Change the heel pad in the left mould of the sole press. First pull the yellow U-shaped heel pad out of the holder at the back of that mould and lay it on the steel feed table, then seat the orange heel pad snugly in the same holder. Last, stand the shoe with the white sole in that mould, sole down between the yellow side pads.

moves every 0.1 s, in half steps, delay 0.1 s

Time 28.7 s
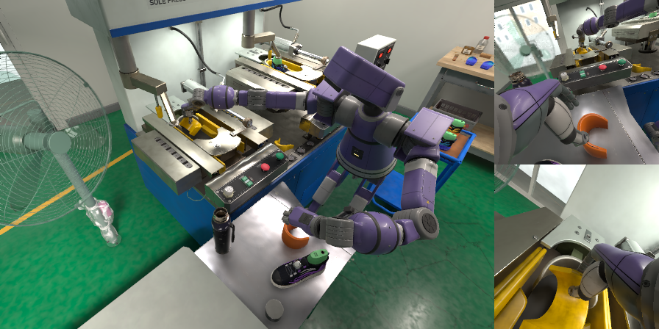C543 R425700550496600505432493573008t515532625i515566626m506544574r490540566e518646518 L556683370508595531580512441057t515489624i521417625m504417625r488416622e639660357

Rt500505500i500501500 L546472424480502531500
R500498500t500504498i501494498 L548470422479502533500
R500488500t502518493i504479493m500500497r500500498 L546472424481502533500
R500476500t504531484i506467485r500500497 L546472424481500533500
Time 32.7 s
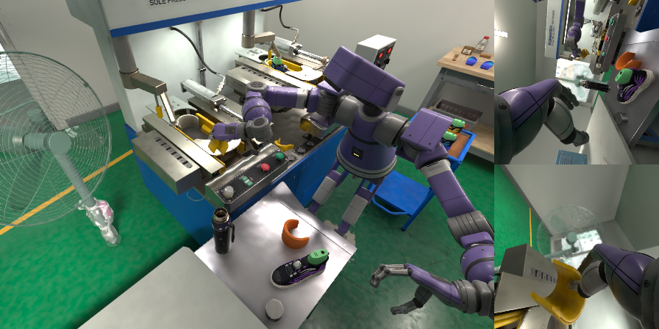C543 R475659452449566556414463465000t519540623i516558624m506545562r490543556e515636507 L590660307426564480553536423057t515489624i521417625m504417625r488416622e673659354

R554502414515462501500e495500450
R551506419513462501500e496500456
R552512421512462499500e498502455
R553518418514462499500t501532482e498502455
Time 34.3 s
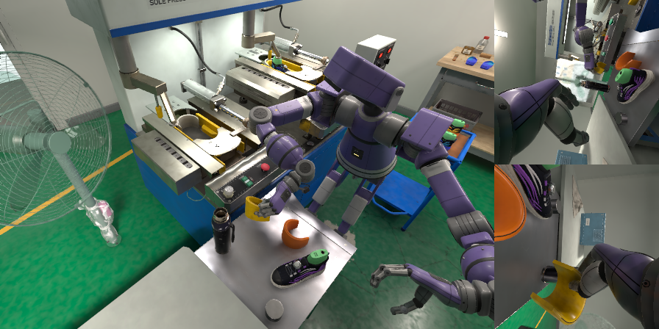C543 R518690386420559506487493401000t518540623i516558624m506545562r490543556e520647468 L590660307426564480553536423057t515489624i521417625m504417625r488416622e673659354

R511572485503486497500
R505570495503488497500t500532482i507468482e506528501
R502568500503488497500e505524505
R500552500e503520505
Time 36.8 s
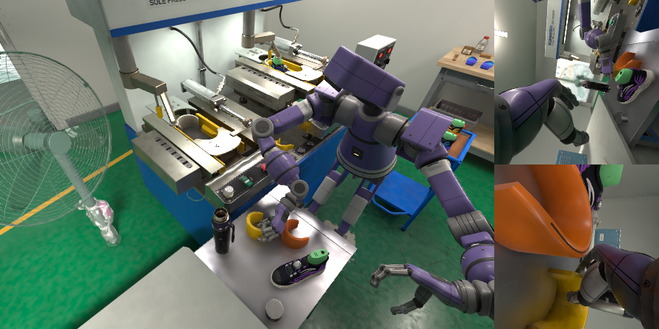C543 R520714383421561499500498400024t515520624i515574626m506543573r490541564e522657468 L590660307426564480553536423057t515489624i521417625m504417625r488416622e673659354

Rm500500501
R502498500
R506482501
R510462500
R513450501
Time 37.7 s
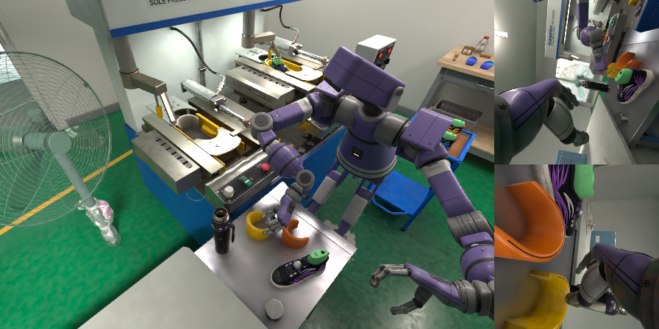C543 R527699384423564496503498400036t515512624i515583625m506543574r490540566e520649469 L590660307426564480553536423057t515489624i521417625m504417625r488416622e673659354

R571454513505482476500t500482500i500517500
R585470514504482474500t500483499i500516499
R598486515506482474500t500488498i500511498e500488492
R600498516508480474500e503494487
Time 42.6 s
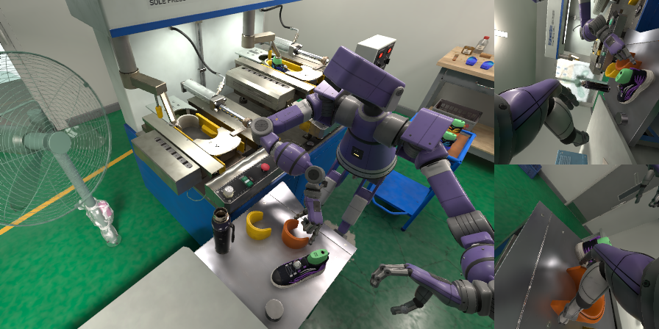C543 R563715387460591486533500406072t515488623i515605624m506543574r490540566e522658469 L590660307426564480553536423057t515489624i521417625m504417625r488416622e673659354

R500500500
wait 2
Rt500505501i500495501
Rt500512502i500488502
Rt500517501i500484501
Rt500511501i500490501
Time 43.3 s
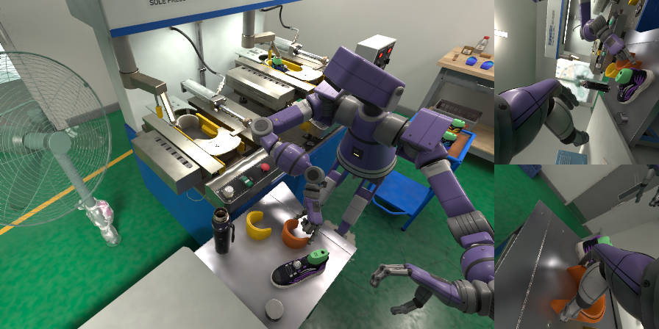C543 R563715387460591486533500406062t515494624i515598625m506543574r490540566e522658470 L590660307426564480553536423057t515489624i521417625m504417625r488416622e673659354

Rt500512502i500488502m500500499r500500499
Rt501528502i502469502m500500497r500500497
Rt502545498i503454497
Rt502546496i503454495m500500497r500500497
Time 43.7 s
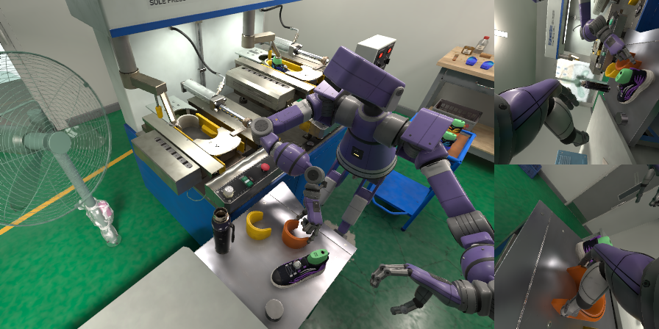C543 R563715387460591486533500406057t515498625i515595626m506544572r490540564e522658469 L590660307426564480553536423057t515489624i521417625m504417625r488416622e673659354

Rt502545495i503455494m500500497r500500497
Rm500500497
Rm500500497r500500497
Rm500500497
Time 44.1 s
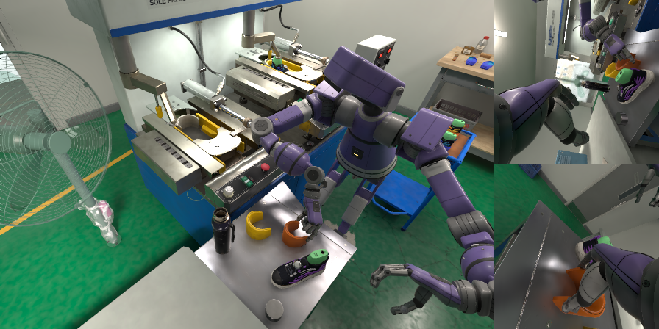C543 R563715387460591486533500406047t515504626i514589626m507544568r490540561e522658469 L590660307426564480553536423057t515489624i521417625m504417625r488416622e673659354

Rm500500497r500501497
R500490500t503540493i504460492m500500497
R502478500
R500460500t503539492i504461491m500501498r500501499
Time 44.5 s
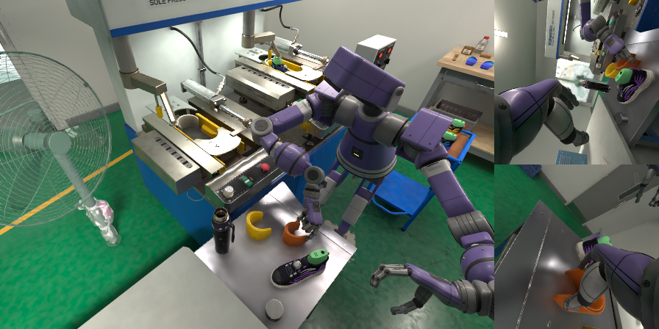C543 R563714387460591486533500406042t515507626i514585626m507544564r490541557e522657469 L590660307426564480553536423057t515489624i521417625m504417625r488416622e673659354

R500448500
R500430500
R500416500r500501499e490446494
R500420500e492446494
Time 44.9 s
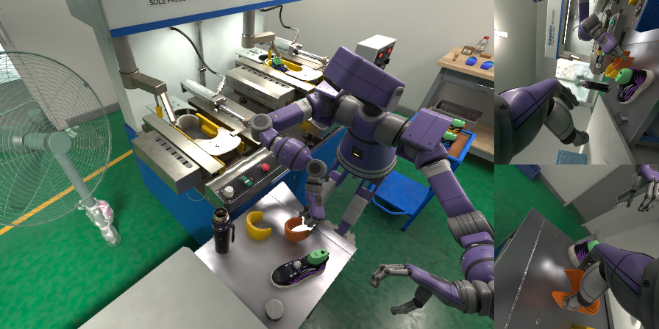C543 R563702387460591486533500406040t516509625i513584626m507545563r490542557e520649469 L590660307426564480553536423057t515489624i521417625m504417625r488416622e673659354

R500430500e495454495
R500456500
R500480500t500537493
hold
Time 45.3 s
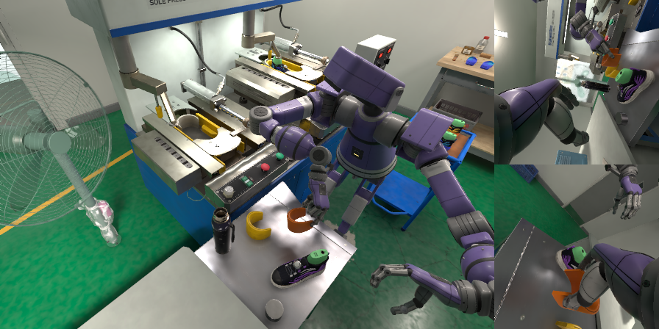C543 R563690387460591486533500406040t517510625i513584626m507545563r490543556e519643468 L590660307426564480553536423057t515489624i521417625m504417625r488416622e673659354

hold
R493476506501504504500t499537492 L492506520496506493500t500498500i500501500m500501500r500501500
R483450514499508506500 L481512541495510485500m500502500r500502500
R466430530500512508500 L472518560493514479500e500496500
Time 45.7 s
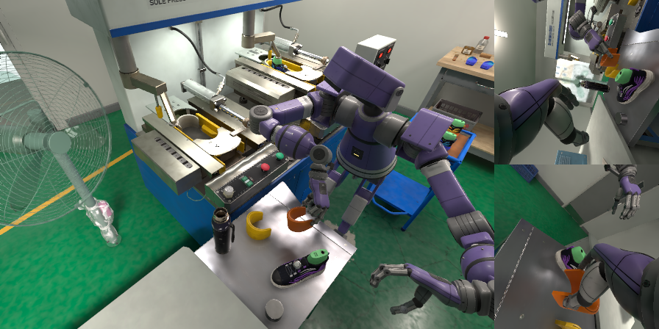C543 R562687387459590487532500405040t515510625i513584626m507545563r490543556e519640469 L589661310428566481552533421056t515489624i521418625m504417625r488417622e673659354

R450426544500516510500 L469524571492518475500r500501500e496496499
R437434555501518512500 L467524573490520474500e487496497
R424448564501520512500 L466528575490520474500e476498495
R415464570503520512500 L465528573491520471500
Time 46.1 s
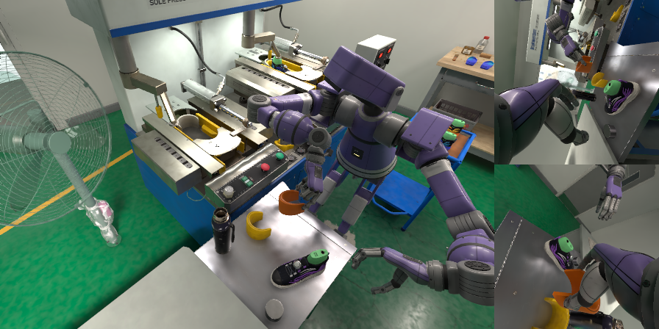C543 R551673397451587492521502402040t514510625i513584626m507545563r490543556e516631480 L583666324438577484547519414054t515488624i521418625m504419625r488418622e671658354

R411476571503518512500 L467530571491520471500
R409484572503518512500e494492600 L467538571492518475500
R411484571501518512500e502494598 L467540573494514481500
R410484575501518512500e508498601 L466548577495512485500
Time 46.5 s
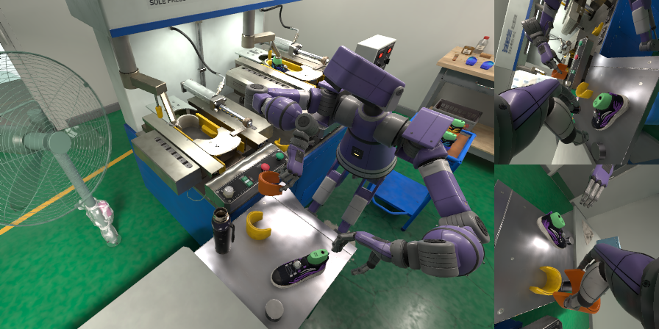C543 R532668412444583499507504400040t514510625i513584626m507545563r490543556e514630501 L576674339452587486537506407054t515488624i521418625m504419625r488418622e664659353

R410484574501516512500e515502595 L467548573497510488500
R410488575503516512500 L473548561498508490500
R414488575503518512500 L481534543498506492500
R415490579501518512500 L489522525
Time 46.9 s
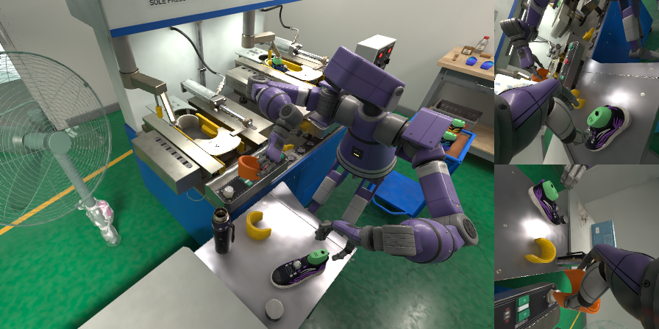C543 R514665427438578506496505400040t514510625i513584626m507545563r490543556e518631520 L571683352459590487532500405054t515488624i521418625m504419625r488418622e660663355

R416492582501518512500 L496508509500502498500
R417494586503518512500
R421496585503518512500
R423498587500518508500 L502500500
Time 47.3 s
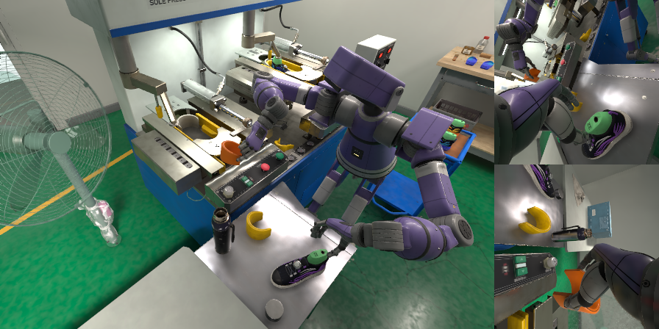C543 R496663445434573515482505402040t514510625i513584626m507545563r490543556e525633537 L570685355460591487530500405054t515488624i521418625m504419625r488418622e659664355

R426500588498518502500
R428500592498520500500
R429504594498520498500
R433506593495518497500
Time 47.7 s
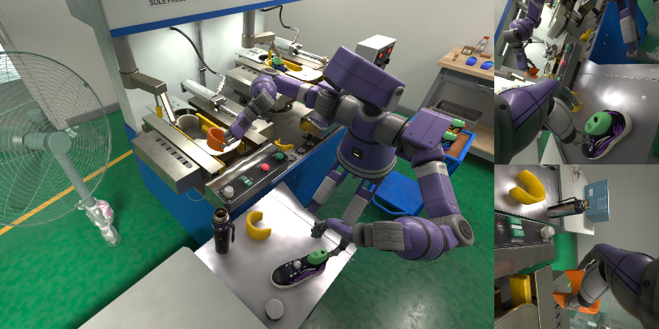C543 R480663464435572524469503405040t514510625i513584626m507545563r490543556e535635549 L570685355460591487530500405054t515488624i521418625m504419625r488418622e659664355

R436508596495518497500e540508540
R437510602497520497500e537510535
R440512600497520497500e531510528
R443512601495520497500e530506524
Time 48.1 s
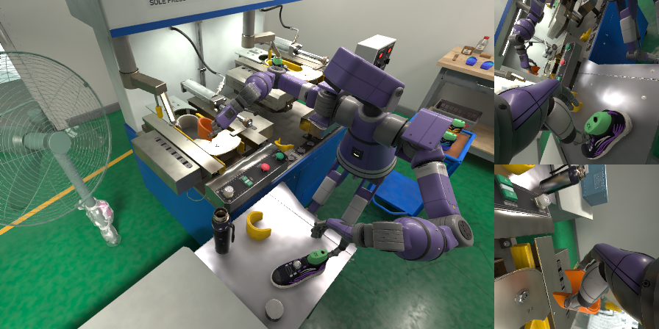C543 R467665484441575530457502410040t514510625i513584626m507545563r490543556e542636556 L570685355460591487530500405054t515488624i521418625m504419625r488418622e659664355

R443516603495520495500
R445516603497518497500t500537492
R445518603497518497500
R446524598497520497500
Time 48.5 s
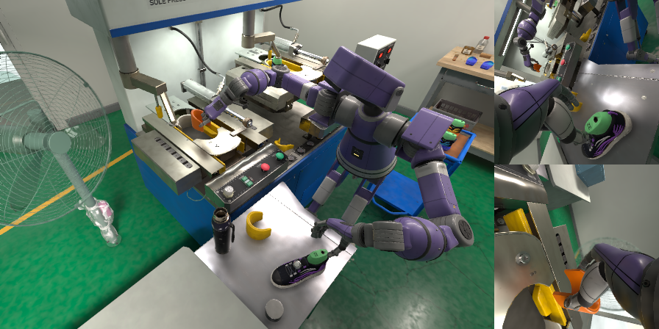C543 R455669505448578535445501416040t513510625i513584626m507545563r490543556e547636560 L570685355460591487530500405054t515488624i521418625m504419625r488418622e659664355

R446532598497522497500e498506500
R448546590498518498500
R454556576498514498500
R461568562500512500500
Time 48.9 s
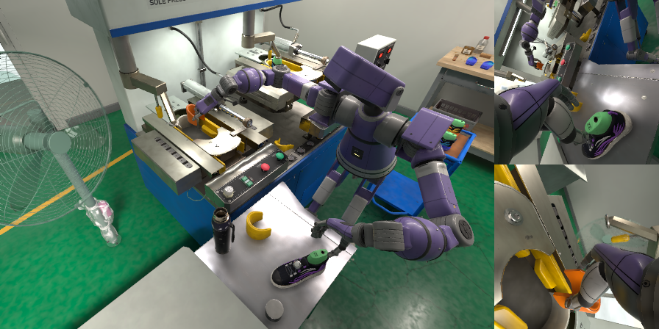C543 R445677525455580539435500424040t512510625i514584626m507545563r490543556e546637559 L570685355460591487530500405054t515488624i521418625m504419625r488418622e659664355

R466570549500508502500
R474570539501506504500
R479560527500504502500
R490538512
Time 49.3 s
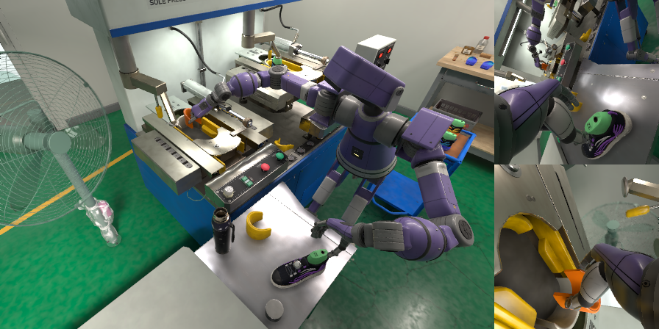C543 R438691535457580542430500428040t512510625i514584626m507545563r490543556e543637556 L570685355460591487530500405054t515488624i521418625m504419625r488418622e659664355

R497514503
hold
hold
Rt503537493i505463492
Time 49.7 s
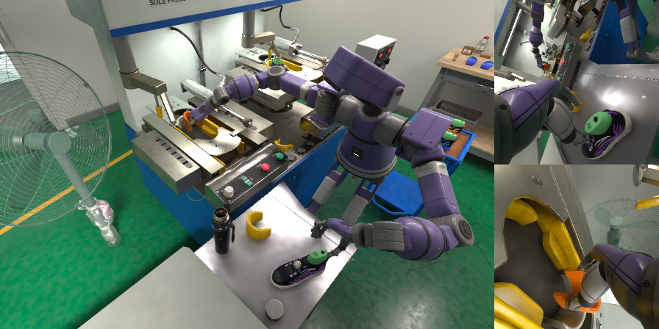C543 R437694536457580542430500429040t512510625i514584626m507545563r490543556e542637556 L570685355460591487530500405054t515488624i521418625m504419625r488418622e659664355

R500502500 L498502498
R497514503 L495518495
R493530506 L494534491t500498500i500503500m500502500r500502500
R492540508 L492544492t500494500
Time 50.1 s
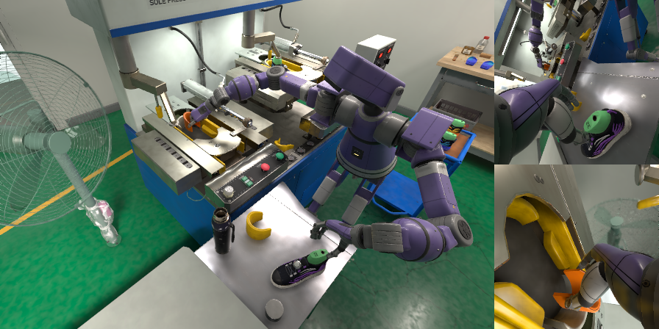C543 R436697537457580542430500429040t513510625i515584626m507545563r490543556e541637555 L569688354460591487530500405053t515487624i521419625m504419625r488419622e659665355

R492540508 L494542493t500498500
R492536510 L497540495t500493500i500504500m500502500
R490530510t504537493 L499538496t500502500i500500501m499500500
R490522510 L500536498i500499500
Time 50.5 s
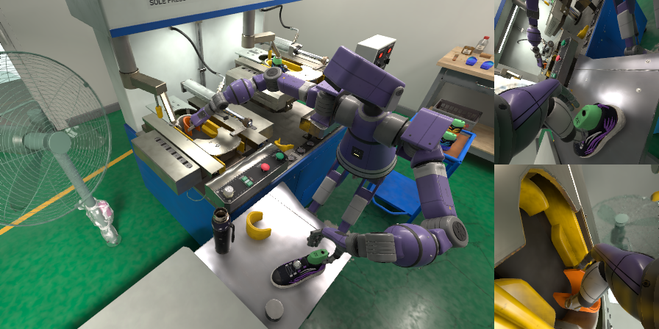C543 R435705538457580542430500429040t513510625i515584626m507545563r490543556e538638552 L568697352460591487530500405045t515482624i521422625m504421625r488420622e658668357

R490512510 L500534500
R490508510 L500520500
R490506510t502528496i503472496
Rt501510500i501490500 L500500500
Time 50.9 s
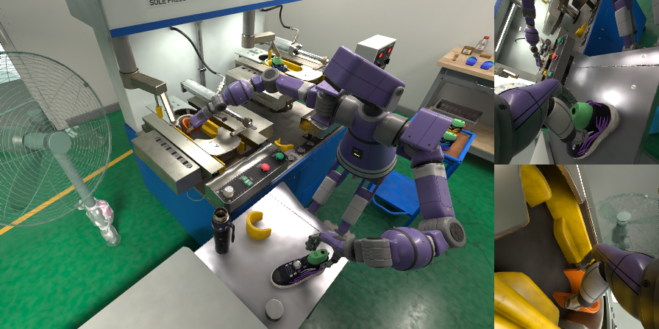C543 R433707541457580542430500429040t514509625i515584626m507545563r490543556e536638550 L568701352460591487530500405050t515486624i521421625m503421625r488420622e659670358

R498502502t500499500i499500500
R500500500i499501500
Rt499499500i499501500
Rt499499500i500501500
Rt499495500i500505500m500500502r500499502
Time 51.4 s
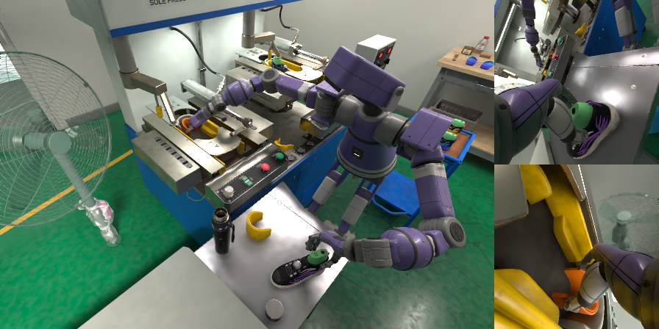C543 R432708541457580542430500429047t514505625i515588626m507545563r490543556e535638550 L568701352460591487530500405050t515486624i521421625m503421625r488420622e659670358

R500500500500502500500t500487499i500513499m500499506r500499505
Rt501482497i501517497r500499505
Rt501488498i500510498m500500506r500499506
Rt501495499i500503499m500500506r500499505
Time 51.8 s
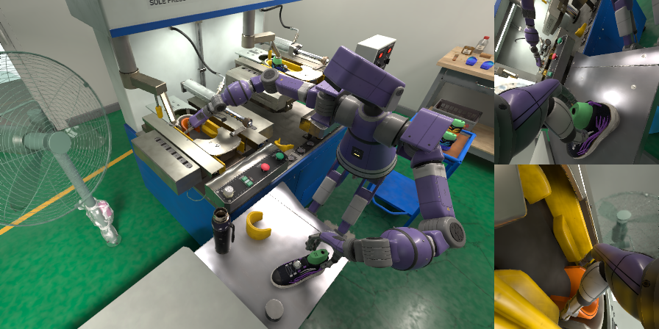C543 R432708541457580542429500429068t514490624i515603625m507544569r490541562e535638550 L568701352460591487530500405050t515486624i521421625m503421625r488420622e659670358

Rt502497499r500499504
Ri500502499
Rt503497499
Ri501502499
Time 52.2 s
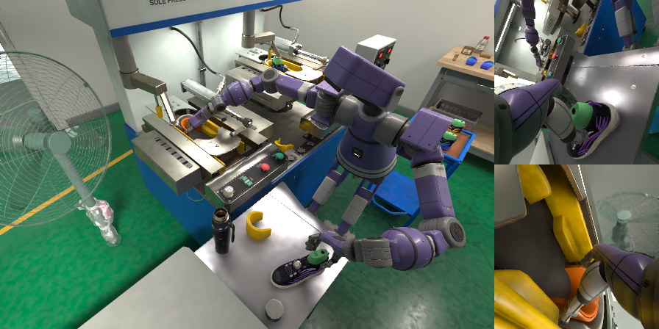C543 R432708541457580542429500429070t514489623i515604624m507544574r490540565e535638550 L568701352460591487530500405050t515486624i521421625m503421625r488420622e659670358

hold
Rt503498500
hold
Rt504498500
hold
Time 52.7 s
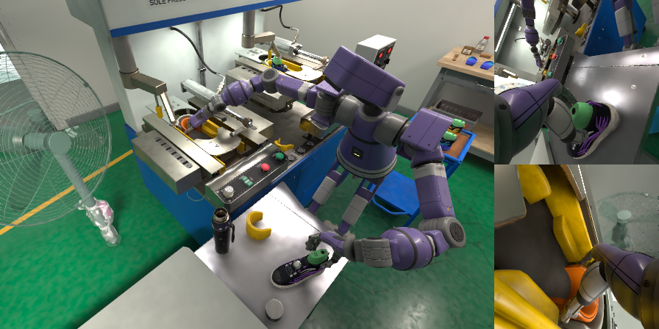C543 R432708541458580543429500429071t514489623i515605624m507544574r490540566e535638550 L568701352460591487530500405050t515486624i521421625m503421625r488420622e659670358

hold
Ri501500500
Ri500499500
Rt504498500i500497501
Ri501496501
Rt505498500i501496502
Ri500501500
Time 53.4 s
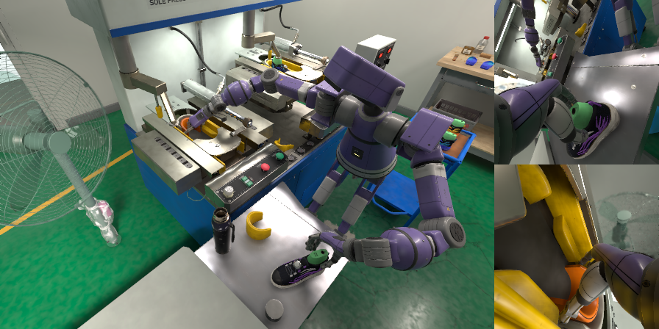C543 R432708541458580542429500429069t514488623i516601625m506544574r490540566e535638550 L568701352460591487530500405050t515486624i521421625m503421625r488420622e659670358

Ri499504499
hold
Rt506499500
hold
Ri500502500
hold
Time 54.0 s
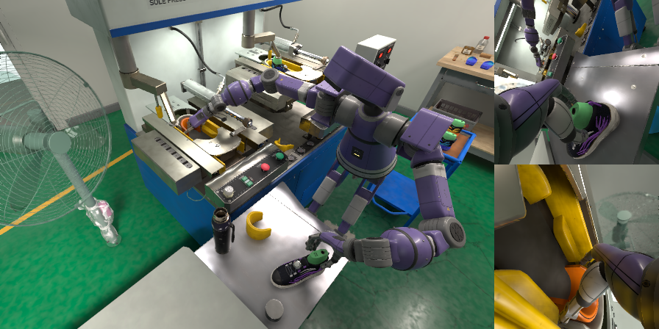C543 R432707541458580543429500429071t514488623i515604624m507544574r490540566e535638550 L568701352460591487530500405050t515486624i521421625m503421625r488420622e659670358

hold
Rt506499500i501502499
Ri500501500
hold
Ri500502499
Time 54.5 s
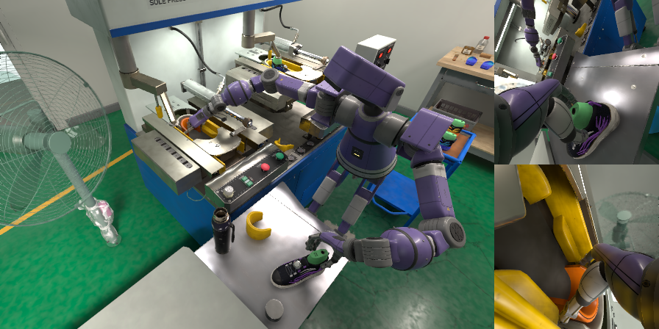C543 R432707541458580543429500429070t515488623i515604624m507544574r490540566e535638550 L568701352460591487530500405050t515486624i521421625m503421625r488420622e659670358

hold
R500500500t507499500 Lt500497500i500502500m501503500r500503500
R507496494i501502500 Lt500491500i500508500m501508500r500508500
R511490487 Lt500488500i500512500m500512500r500512500
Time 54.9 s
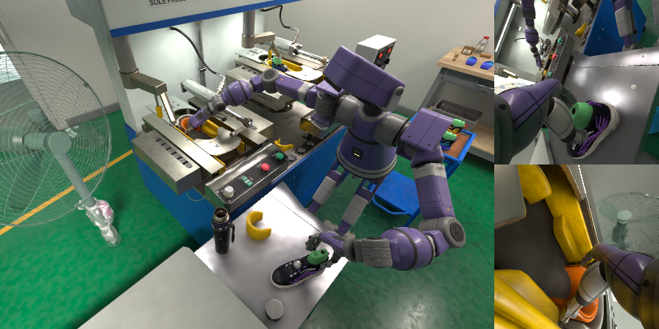C543 R433707540458580543429500429071t516488623i515605624m507544574r490540566e536638550 L568701352460591487530500405044t515482624i521424625m504424625r488423622e659670358

R516488482i501500500 Lt500489500i500512500m500512500r500512500
R518492482t503500500i500499500 Lt500490500i500508500m500511500r500511500
R513496487t496501500 Lt501496499i500503499m500501499r500503500
Rt494501500 Lt502479493i499511496m500504497
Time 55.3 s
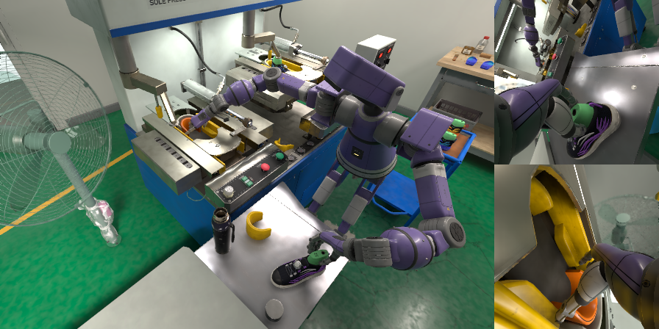C543 R436706537458580542429500429071t520488623i516605624m507544574r490540566e538637553 L568701353460591487530500405027t515475625i521432626m504433626r488436622e659670358

Lt504465485i499519493m500508495
Rt498506501i500491502 Lt505463483i499522492m500511495
Rt499512501i499485502 Lt505463483i499525492m501514495r500503499
Rt499515501i499484501 Lr501508497
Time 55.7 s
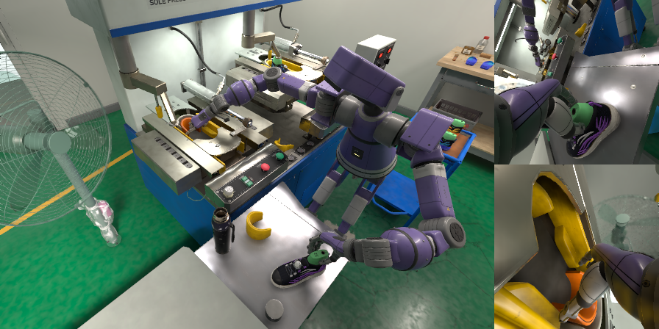C543 R436705537457580542429500429060t515495624i515596625m507544574r490540566e539637553 L568701352460591487530500405025t515471624i520431625m504432625r488435622e659670358

Rt500512500i500495500 Li500525491
Rt500504500i500496500 Lr500506498
Rt500503500i500496500 L500500500500500500500
Rt500511500i501486500m500500498r500500499
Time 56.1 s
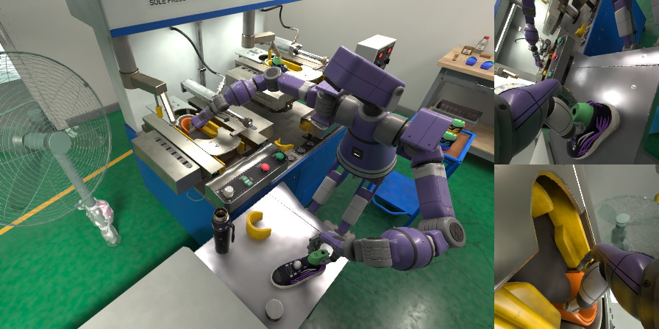C543 R436705537457580542429500429045t515505624i515587625m506544574r490540566e538637553 L568701352460591487530500405024t515472624i522432625m505433625r487437621e659670358

Rt500503500i500498500m500500501r500500501
Rt500499500i500504500r500500501
hold
Ri500503500 L500498500
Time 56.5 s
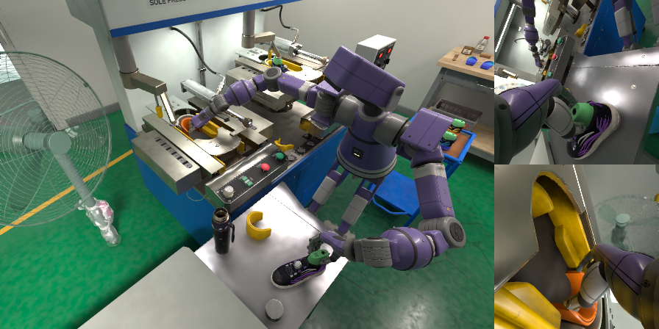C543 R436705537457580542429500429042t515508625i515586626m506544575r490540566e538637553 L568701352460591487530500405024t515472624i522432625m505433625r487437621e659670358

L500480500
R500502500 L500460502e500480490
R498506502 L498450509500496502500
R497510505 L500454516500488502500
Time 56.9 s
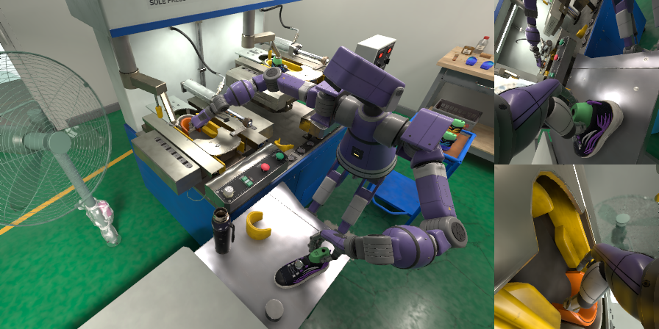C543 R436706537457580542429500429043t515508625i515587626m506544575r490540566e538638552 L568695353460591487531500405024t517472624i522432625m505434625r487438621e659667356

R494512508 L498468527500476502500
R494512508 L497482533500468500500t501462482
R494508508 L498494544500462500500
R495504507 L498496546500460502500
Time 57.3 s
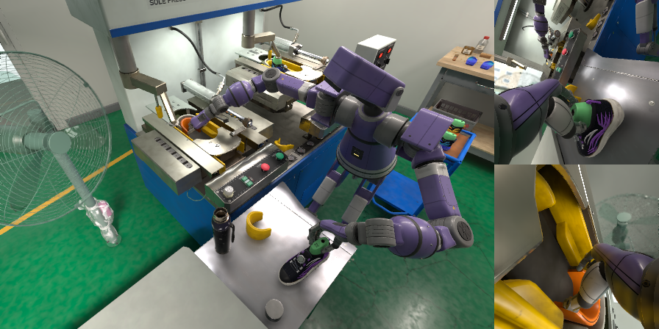C543 R435708538457580542429500429043t515507625i515587626m506544575r490540566e537638551 L567691359464591479550500413024t517472624i522432625m505434625r487438621e663667356

R494504508 L496496546500460502500
R495500507t500496500i500503500 L493496543500460502500
R502488498t500490500i500510500 L491496543498460502500
R510472490t500486499i500513499 L491498543500460502500
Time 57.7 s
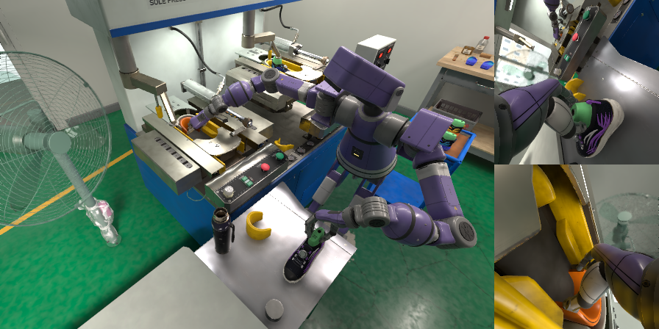C543 R434708539457580542429500429049t515503625i515591626m506544575r490540566e537638551 L566691368471591469573500431024t517472624i522432625m505434625r487438621e665669357

R515452486t500491499i500509499 L493498541500460502500
R514440489i500503500e524498523 L490498537500458500500
R508440492i500499500e519500520 L489496535500460500500
R505452495t500501500e513500513 L487496532498460500500
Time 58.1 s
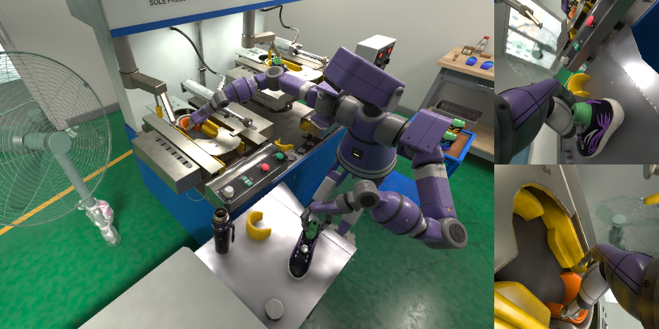C543 R437697537457580542429500429062t515494624i515599625m506544575r490540566e541637555 L565691375481591463589500455024t517472624i522432625m505434625r487438621e659673359

R503466495e506498507 L487496532498460502500t500462482i498525491r501503500
R503484497e505500503 L486498530500458500500
Re502502502 L485498526500460500500
L483498524498460500500r501505498
